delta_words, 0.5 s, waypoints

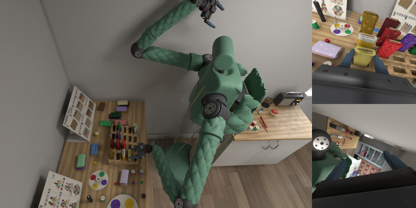R 461 497 1208, 84 52 17, 34 -74 58, 110. L -58 1347 627, -87 49 -7, -8 0 100, 55. Base. Camera 1462, 8 76 65, 99 -10 0

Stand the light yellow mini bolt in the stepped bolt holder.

R right 1 L down 3 tipright 1 open 15 B500500500
